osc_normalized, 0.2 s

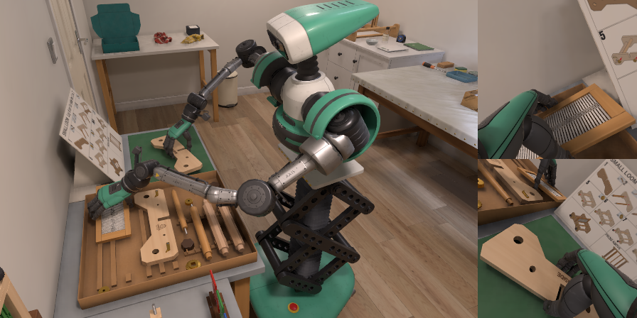R 419 -329 28, -1 1 -100, 96 27 -1, 58, tips 15 11 124, 21 83 125, 4 84 125, -12 84 122, -28 79 109. L 691 -40 41, 14 -30 -95, -99 -2 -14, 96, tips 14 12 123, 21 -101 126, 4 -101 126, -13 -101 123, -28 -98 105. Base. Camera 563 865 750, -27 -80 -54, -95 32 0

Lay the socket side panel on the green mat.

[0.002, 0.000, -0.023, 0.000, 0.000, 0.000, 0.11, 0.000, 0.000, 0.000, 0.000, 0.000, 0.000, 0.000, 0.000, 0.000, 0.000, 0.000, 0.000, 0.000, 0.000, 0.000, -0.001, 0.005, -0.007, 0.000, 0.000, 0.000, -1.00, 0.005, 0.042, -0.014, 0.001, -0.019, -0.006, 0.000, -0.031, 0.000, -0.001, -0.026, 0.000, 0.000, -0.009, -0.006, 0.000, 0.000, 0.000]
